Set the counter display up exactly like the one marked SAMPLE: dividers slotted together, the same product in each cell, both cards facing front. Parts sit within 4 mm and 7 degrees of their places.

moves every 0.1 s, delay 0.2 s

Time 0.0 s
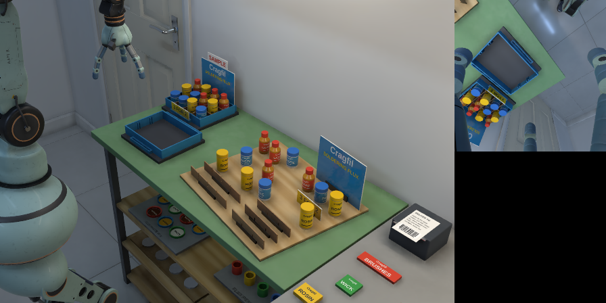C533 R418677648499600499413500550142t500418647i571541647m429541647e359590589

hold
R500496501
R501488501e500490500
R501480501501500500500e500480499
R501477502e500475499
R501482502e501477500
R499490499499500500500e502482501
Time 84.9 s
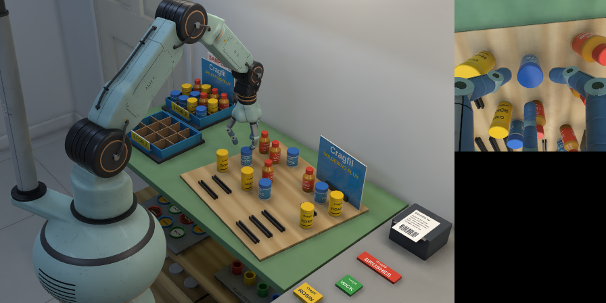C533 R517734631500600500600500493053t500465647i530517646m470517647e472614584

R500515499
R500518499
R500518500
R500514500
R500509500
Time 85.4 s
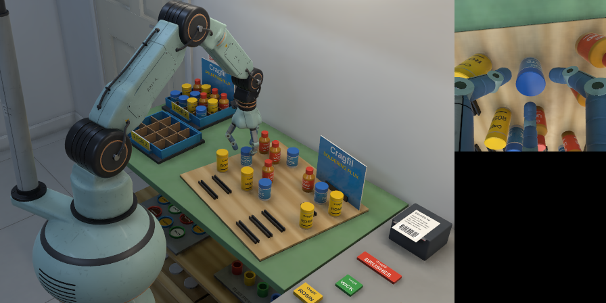C533 R517742631500600500600500493053t500465647i530517646m470517647e474618586

R500505500
hold
hold
Rt500506500i495497500m505497500
Rt500512500i490494500m510494500
Rt500512500i490494500m510494500
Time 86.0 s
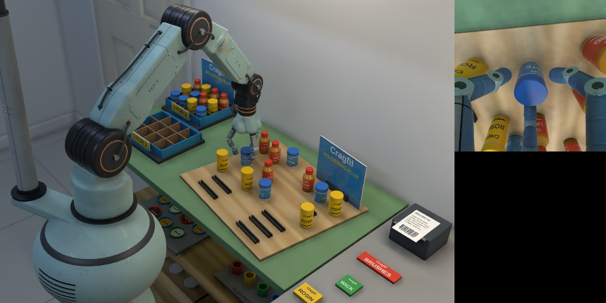C533 R517744631500600500600500493051t500467647i529517646m471517647e475619587

Rt500503499i497498499m504498499
Rt500505498i493496497m508496497
Rt500510496i488493494m513493494
Rt500511496i486493494m514492494
hold
Rt500508497i489494496m511493495
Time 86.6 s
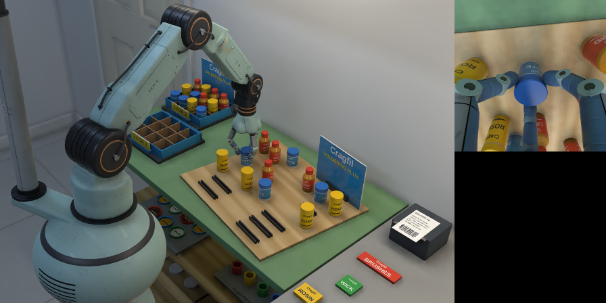C533 R517744631500600500600500493035t500476646i522513646m478513646e475619587

Rt500506497i492495497m509495496
hold
hold
Ri491496497
R500499500
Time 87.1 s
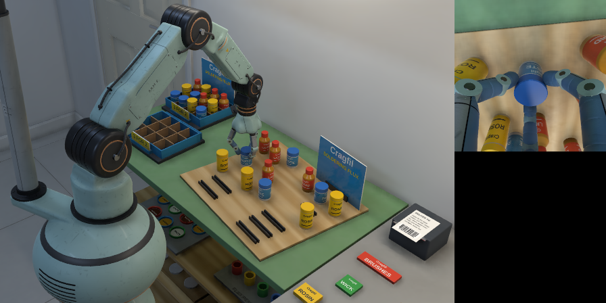C533 R517744631500600500600500493035t500475646i523513646m478513646e475619587

R500494500
R499487500
R494478503
R487473506
R474475512t500508498i490494496m510494496
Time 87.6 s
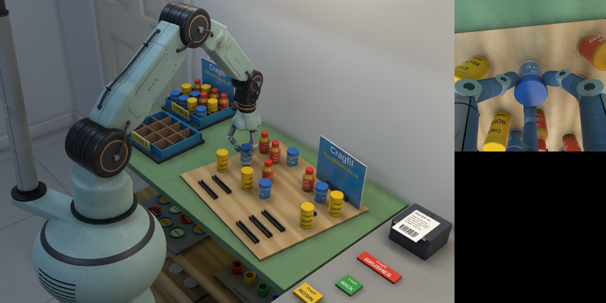C533 R516739632500600500600500493035t500475646i522513646m478513646e473616586

R462480518t500509497i488494495m512493495
R456486521t500510496i487493494m513493494
R454491522
R453495522
R454497522
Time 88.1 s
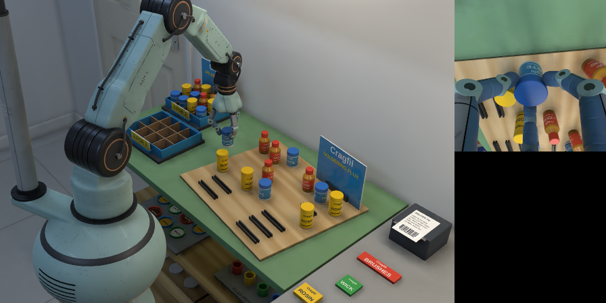C533 R497729642501600500600499493034t500476646i522513646m478513646e460609588

R454498523
R453499523
R453500522
R453500522
R453500522
